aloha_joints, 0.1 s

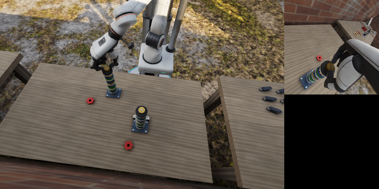R joints 25 -17 115 -44 65 30, 451 -254 264, 0 0 -100, 47 -89 0, 14, tips 24 41 153, 25 91 155, 9 62 104, -14 57 92, -31 56 83. Torso joints 357. Base. Camera 922 -24 853, -49 -2 -87, -11 99 4
[0.437, -0.304, 1.998, -0.771, 1.127, 0.517, 0.10, 0.024, 0.041, 0.153, 0.025, 0.091, 0.155, 0.009, 0.062, 0.104, -0.014, 0.057, 0.092, -0.031, 0.056, 0.083, 0.357, 0.000, 0.000, 0.000]

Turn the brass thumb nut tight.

[0.433, -0.303, 2.012, -0.776, 1.113, 0.533, 0.14, 0.024, 0.038, 0.155, 0.024, 0.095, 0.157, 0.008, 0.062, 0.106, -0.014, 0.057, 0.094, -0.029, 0.055, 0.084, 0.357, 0.000, 0.000, 0.000]
